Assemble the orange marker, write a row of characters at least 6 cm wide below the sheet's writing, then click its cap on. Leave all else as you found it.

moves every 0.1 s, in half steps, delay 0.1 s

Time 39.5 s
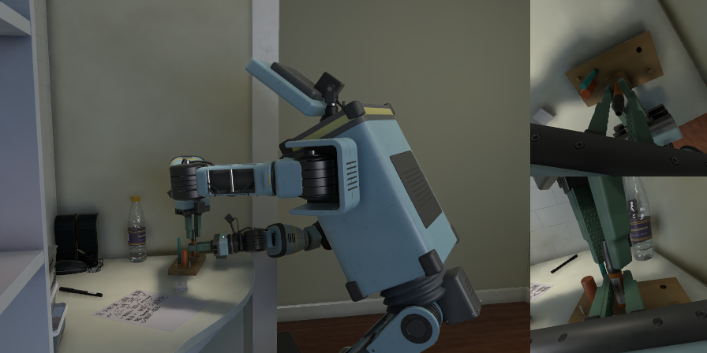C507 R439608641401510496496498600015e561604678 L443598639501600500558500582023e452540562

L500500500500388500500e499500498
L500500500498390501500
L500500500498406501500
L500502500500428500477
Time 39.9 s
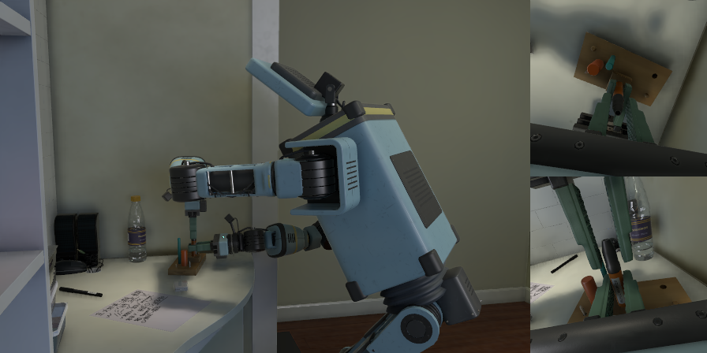C507 R439608641401510496496498600015e561604678 L443598639500600500479500598023e453541562

L500500500500460500500
hold
hold
L500500500500504500500
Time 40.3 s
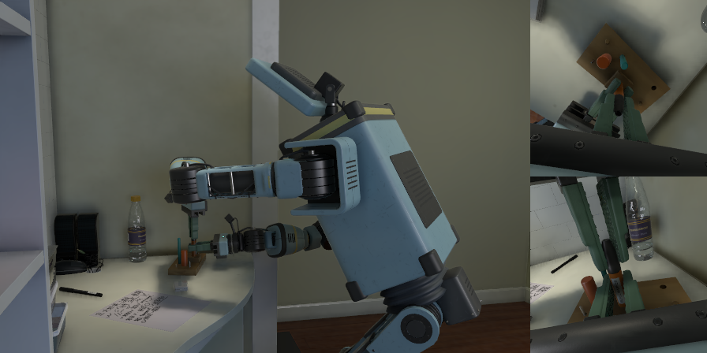C507 R439608641401510497496499600015e561604678 L443598639500600500455500589014e453542562

L500500500500528500500e499492498
L500500500500558500500
L500500500500584500500
L500500500500602500500
